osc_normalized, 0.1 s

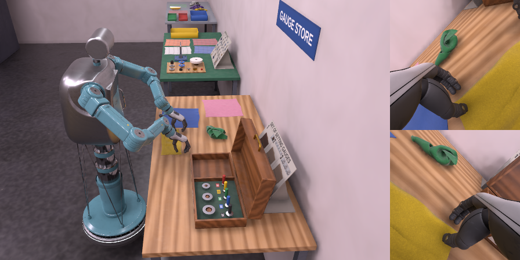R 484 -128 18, 0 0 -100, 100 -1 0, 32, tips 15 24 124, 23 70 125, 6 70 125. L 476 102 18, 0 0 -100, -100 1 0, 32, tips 15 -23 124, 24 -70 126, 7 -70 125. Base. Camera 470 -1682 1143, 5 84 -53, 100 -6 0

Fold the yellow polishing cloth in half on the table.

[0.000, 0.001, -0.004, 0.000, 0.000, 0.000, 0.33, 0.000, 0.000, 0.000, 0.000, 0.000, 0.000, 0.000, 0.000, 0.000, 0.000, -0.001, -0.007, 0.000, 0.000, 0.000, 0.35, 0.000, 0.000, 0.000, 0.000, 0.000, 0.000, 0.000, 0.000, 0.000, 0.000, 0.000, 0.000]
